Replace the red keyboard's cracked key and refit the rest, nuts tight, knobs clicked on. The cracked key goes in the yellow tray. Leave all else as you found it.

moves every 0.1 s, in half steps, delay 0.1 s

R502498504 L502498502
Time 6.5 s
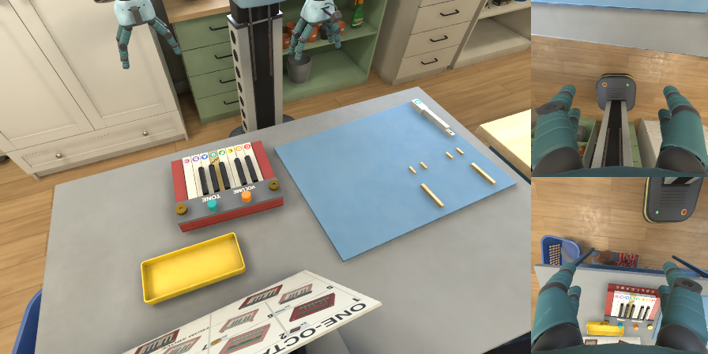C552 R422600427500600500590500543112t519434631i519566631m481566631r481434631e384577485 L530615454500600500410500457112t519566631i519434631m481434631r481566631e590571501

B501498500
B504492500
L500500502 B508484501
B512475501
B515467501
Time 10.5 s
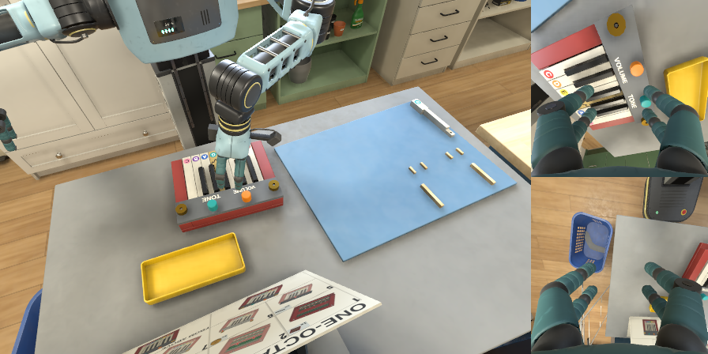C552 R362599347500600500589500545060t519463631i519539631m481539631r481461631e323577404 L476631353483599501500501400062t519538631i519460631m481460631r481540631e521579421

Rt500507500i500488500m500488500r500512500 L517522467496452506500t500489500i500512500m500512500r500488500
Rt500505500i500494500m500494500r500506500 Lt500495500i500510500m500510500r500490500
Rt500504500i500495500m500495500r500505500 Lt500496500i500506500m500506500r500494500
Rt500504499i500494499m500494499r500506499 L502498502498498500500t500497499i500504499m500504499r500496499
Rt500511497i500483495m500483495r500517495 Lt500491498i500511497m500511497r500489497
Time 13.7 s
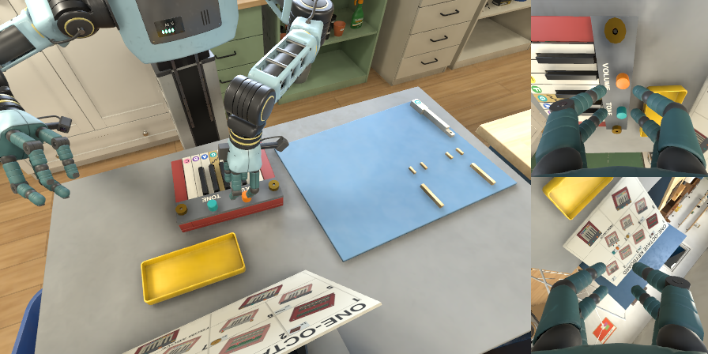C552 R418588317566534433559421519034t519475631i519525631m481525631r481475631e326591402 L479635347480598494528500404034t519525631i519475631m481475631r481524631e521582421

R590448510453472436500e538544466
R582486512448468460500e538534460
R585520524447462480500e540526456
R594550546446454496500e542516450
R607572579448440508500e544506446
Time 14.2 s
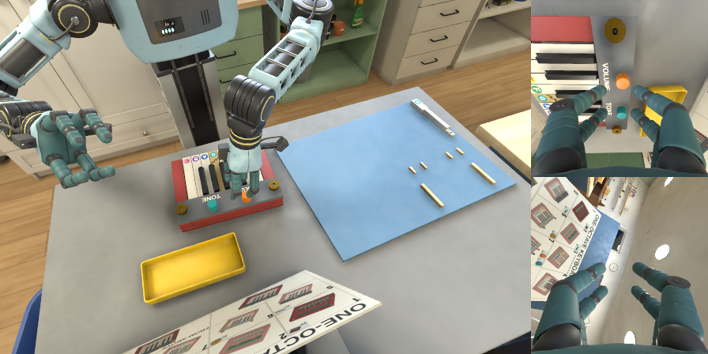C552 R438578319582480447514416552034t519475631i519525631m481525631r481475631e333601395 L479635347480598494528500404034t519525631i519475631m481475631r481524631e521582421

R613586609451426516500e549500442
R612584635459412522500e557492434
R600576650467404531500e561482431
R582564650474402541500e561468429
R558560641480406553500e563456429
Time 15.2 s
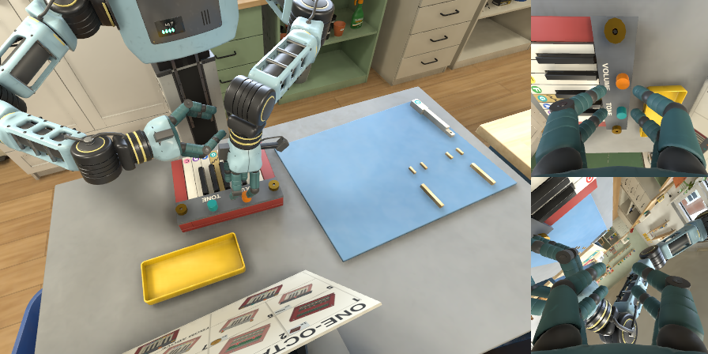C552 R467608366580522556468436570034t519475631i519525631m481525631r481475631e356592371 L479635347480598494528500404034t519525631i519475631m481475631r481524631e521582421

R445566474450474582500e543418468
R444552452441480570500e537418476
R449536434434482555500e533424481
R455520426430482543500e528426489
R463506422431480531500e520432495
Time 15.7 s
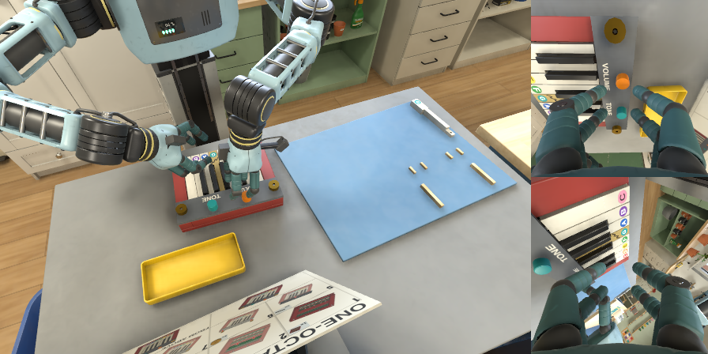C552 R456623361542575551485450585034t519475631i519525631m481525631r481475631e363576365 L479635347480598494528500404034t519525631i519475631m481475631r481524631e521582421

R471496427433480523500e514442499
R477488433441478517500e512450501
R482486443449480512500e508458502
R486486453460484510500e508466502
R491488466472488507500e506474502
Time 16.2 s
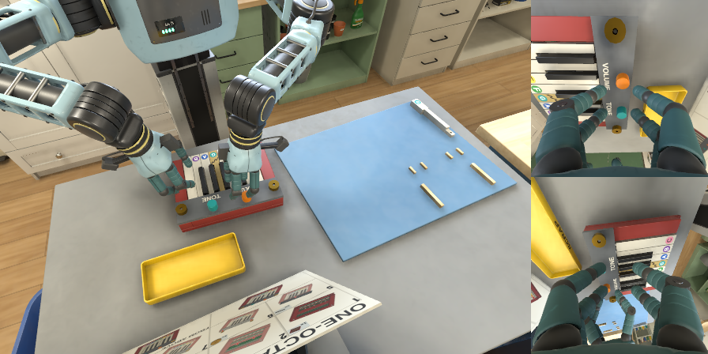C552 R449624345524596518477488597034t519475631i519525631m481525631r481475631e366564365 L479635347480598494528500404034t519525631i519475631m481475631r481524631e521581421

R495490480482492505500
hold
hold
hold
hold
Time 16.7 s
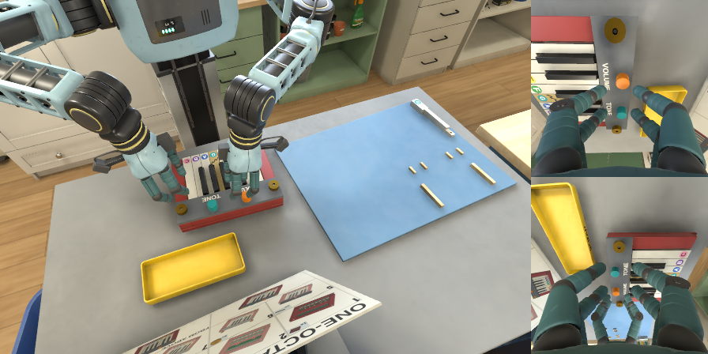C552 R448622340520598506472500596034t519475631i519525631m481525631r481475631e366561365 L479635347480598494528500404034t519525631i519475631m481475631r481524631e521581421

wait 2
L498514496
L494528492
L492540492
L494540496500500502500
L498528500
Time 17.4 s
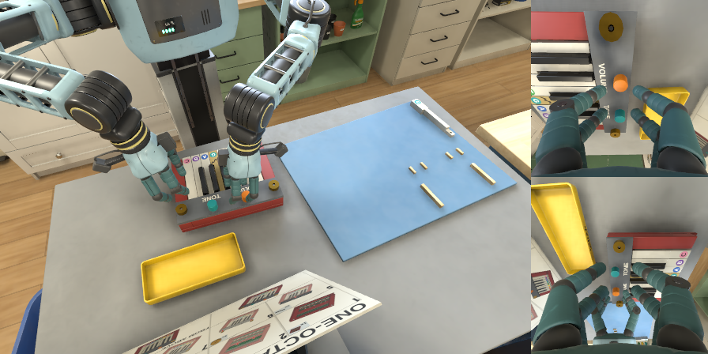C552 R448622340520598506472500596034t519475631i519525631m481525631r481475631e366561365 L478639346480598495528500404034t519525631i519475631m481475631r481524631e518583420

hold
hold
hold
L500500504
hold
Lt500488500i500513500m500512500r500487500
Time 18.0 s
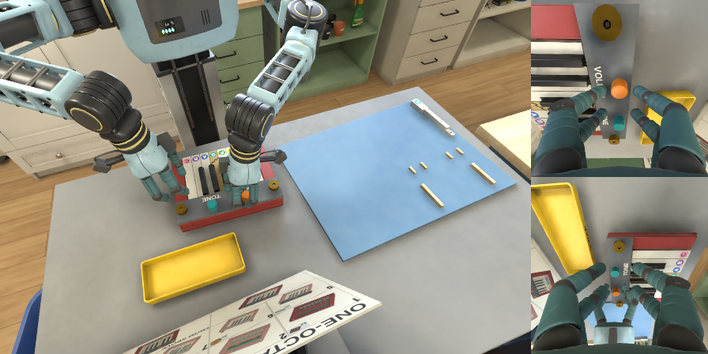C552 R448622340520598506472500596034t519475631i519525631m481525631r481475631e366561365 L478642346480598494528500404034t519525631i519475631m481475631r481524631e517585420

L502500504
Lt500488500i500512500m500512500
L502502502t500497499i500505498m500504499r500495498
Lt500491495i500515493m500512494r500488494
L500504504t500484491i500526486m500520488r500480488
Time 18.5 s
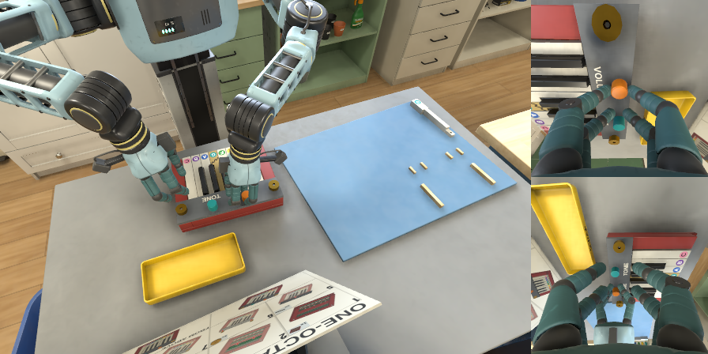C552 R448622340520598506472500596034t519475631i519525631m481525631r481475631e366561365 L478643346480598494528500404018t519517632i519483632m481487631r481512631e518585420

L500504504t500482491i500529484m500522487r500478487
Lt500481492i500529485
Lm500516491
L504496504r500484491
L504494504
L504490504
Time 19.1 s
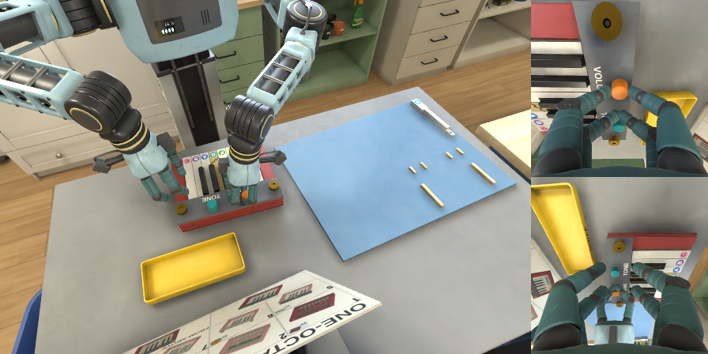C552 R448622340520598506472500596034t519475631i519525631m481525631r481475631e366561365 L478643346480598494528500404015t518516630i519484631m481494627r481505627e517585420

L504484504
L504476504
L504466504
L506460506
L522464509
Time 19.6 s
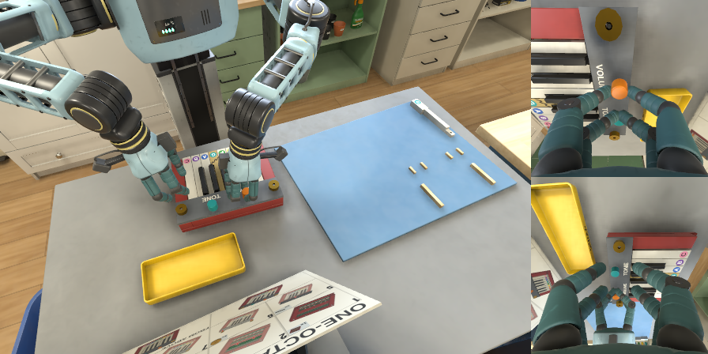C552 R448622340520598506472500596034t519475631i519525631m481525631r481475631e366561365 L478639346479598494528500404015t518515630i519484631m481494627r481505627e518584420

R500500502 L545476516
L579490525
L611498537
R508502504 L632502544
R518508507 L642502546
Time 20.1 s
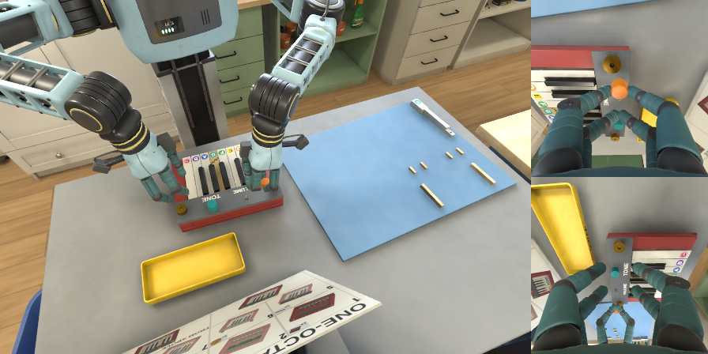C552 R448622340520598506472500596034t519475631i519525631m481525631r481475631e366561365 L492636350480598494528500404015t518515630i519484631m481494627r481505627e527582425

R530518507 L636506544
R542526508 L622512539
R552532508 L595530532
R560538511 L563556523
R560538511 L533572513
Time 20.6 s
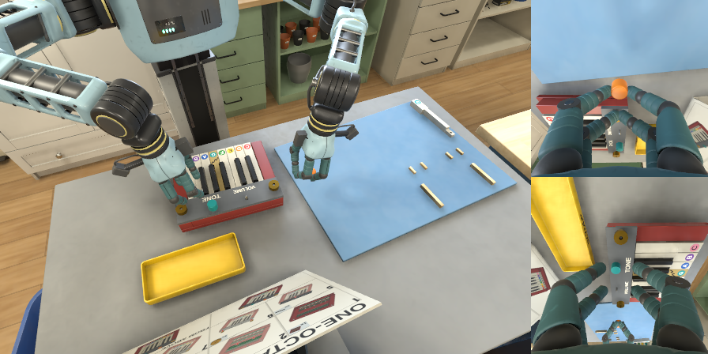C552 R455627341519598506472499596034t519475631i519525631m481525631r481475631e372562364 L517639358479598494528500404015t518515630i519484631m481494627r481505627e541583436

R556536510 L514570507
R548530510 L504558504
R538524510 L498544502
R528516507 L498532504
hold
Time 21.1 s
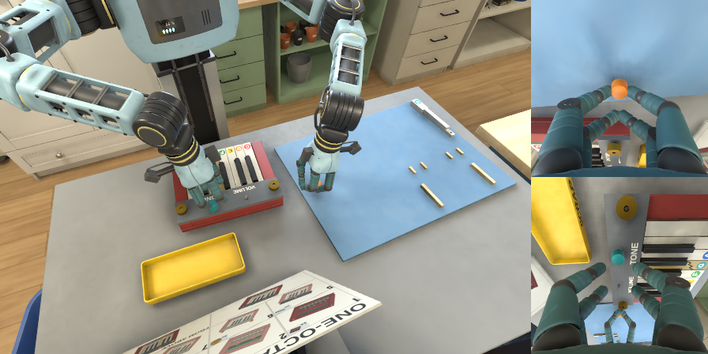C552 R466634343519598506472499596034t519475631i519525631m481525631r481475631e383565362 L520652359479598495528501404015t518515630i519484631m481494627r481505627e541589438

hold
R500500502
hold
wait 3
R498498500 L498500500
hold
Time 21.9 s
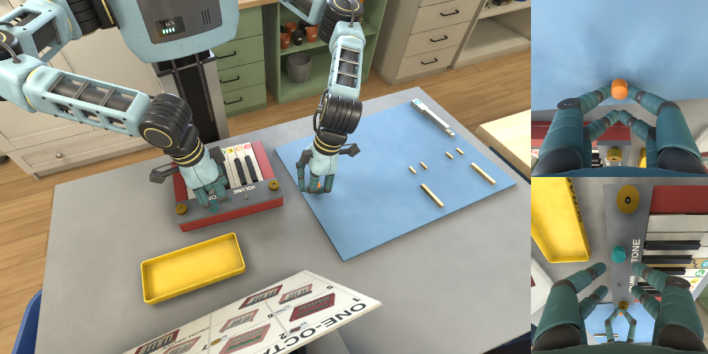C552 R467635343520598506472500596034t519475631i519525631m481525631r481475631e385566362 L520653359479598494528500404015t518515630i519484631m481494627r481505627e541589438

hold
R498500502
hold
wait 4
R500514500500502500500 Lt500491497i500516494m500508496r500492496
R500528500 Lt500501500i500501500m500499500r500499500
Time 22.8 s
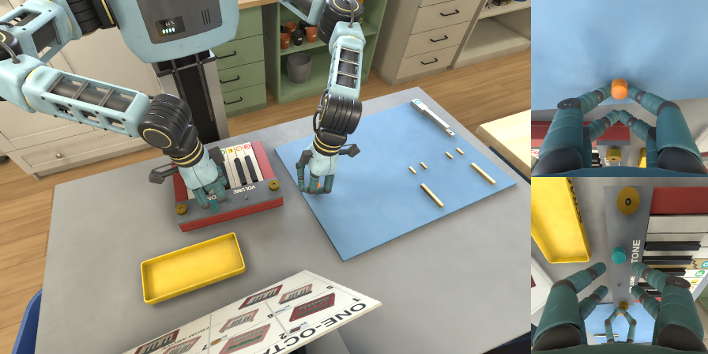C552 R467635343520598506472500596034t519475631i519525631m481525631r481475631e384566362 L520653358480598494528500404015t518515630i519484631m481494627r481505627e540589437

R500538502 Lt500502500i500498500m500498500r500502500
R498538502 L498498502t500504500i500496500m500496500r500504500
R498528502 L498486502t500506500i500494499m500492501r500511501
L498470502t500507500i500494499m500489502r500513502
L500458504t500503500i500496500m500489503r500512503
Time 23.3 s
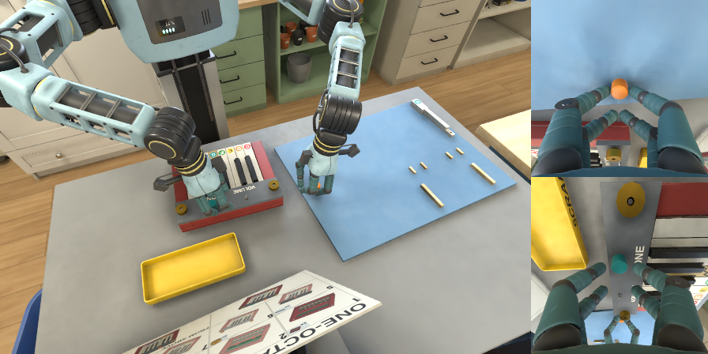C552 R467642342520598506473500596034t519475631i519525631m481525631r481475631e385569361 L520653358479598494528500404024t518520631i519480631m481489627r481509627e541589437

L500456504i500499500r500509502
L500470504m500495502r500506502
L500484502
Lm500498501
hold
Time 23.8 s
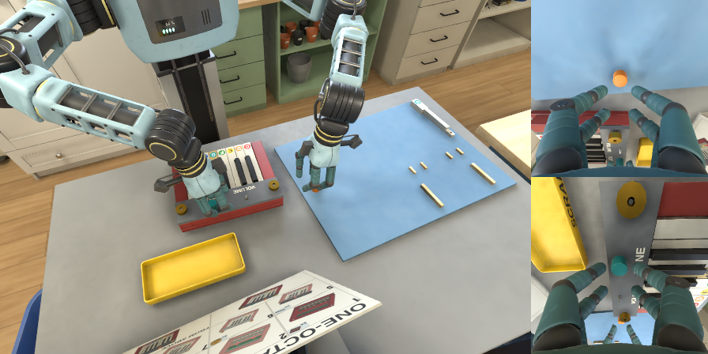C552 R467642342520598506473500596034t519475631i519525631m481525631r481475631e385569361 L520646359479598494528500404030t518523631i519477631m481479630r481522631e542587438

L498498502
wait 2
R500500504t500506500i500495500m500495500r500505500
Rt500512500i500489500m500489500r500511500
R500502502t500513500i500489500m500489500r500511500
R498502502t500506500i500490500m500490500r500510500
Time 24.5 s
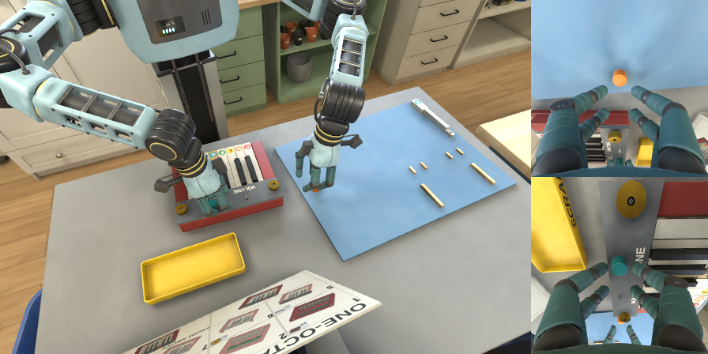C552 R467642343520598506473500596025t519480631i519521631m481521631r481479631e385569361 L520646359479598494528500404030t518523631i519477631m481478631r481523631e542587438

R498502502t500499499i500501500m500495500r500505500
R498504504t500506498i500494498m500497499r500503499 L500494502
Rt500514494i500484493m500488494r500512494 L498476502500506500500
Rt500521491i500474487m500478488r500522488 L494456504500518498500
R498500502t500522490i500471485m500477487r500523487 L484454507500550498500
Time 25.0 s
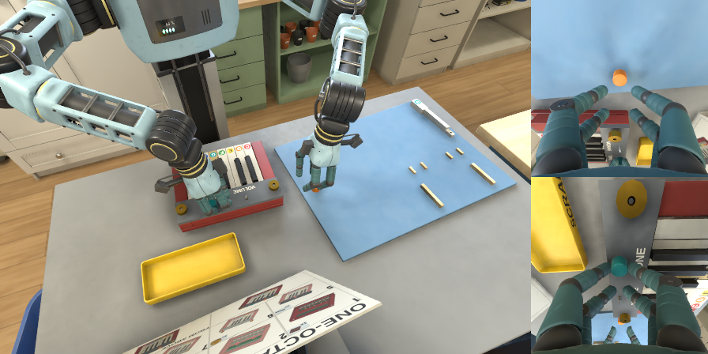C552 R467643342520598506473500596017t518484631i519517631m481511630r481489630e385569361 L520645359479598495527500404030t518523631i519477631m481478631r481523631e542586438

R496494502m500482490r500518490 L476466511500584498500
R496490502m500483490r500517490 L470482511500614498500
R496484502 L467490513500632498500
R496474502 L469494513500640498500
R496464504 L471494513498644500500
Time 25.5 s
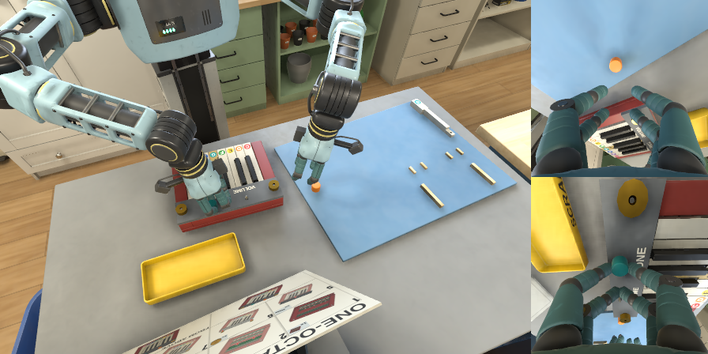C552 R467643342520598506473500596015t518485631i519517631m481505627r481495627e385569361 L516639360481598507468500405030t518523631i519477631m481478631r481523631e538583433

R488462505 L476496509498644500500
R476464507 L480496505498644500500
R443476514 L482496499498644498500
R409488520e409488514 L482496497498644498500
R373498529e383490525 L480496493498644500500
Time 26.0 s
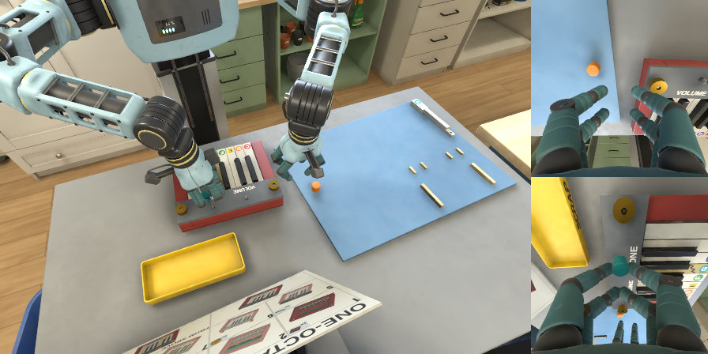C552 R463636343520598506473500596015t518486631i519517631m481505627r481495627e380566362 L511638361496598518402500479030t518523631i519477631m481477631r481523631e530580426

R353504532500500500500 L478494491498644500500
R354508534 L479494487498644500500
R371518530 L479496483498644500500
R407546524 L477498481500642502500
R443574516 L477498479500638502500
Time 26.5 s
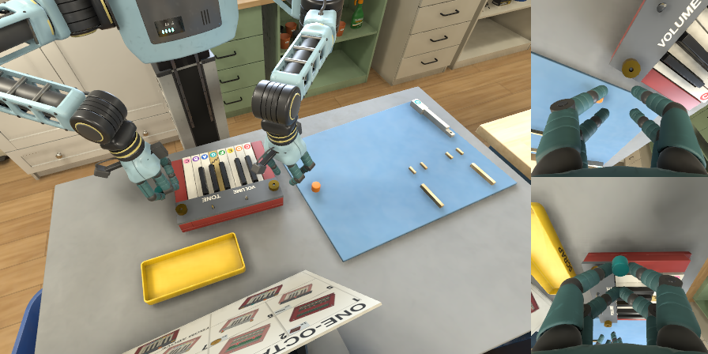C552 R436637348521598505473501596015t518486631i519517631m481505627r481495627e354566370 L507638359514598512433500574030t518523631i519477631m481478631r481523631e527578424

R474584509 L477498481500620502500
R490578506t500519492i500471485 L481498485500596502500
R496560504 L488498491500558502500
R498544504 L494498498
R500526504 L500498502500508500500
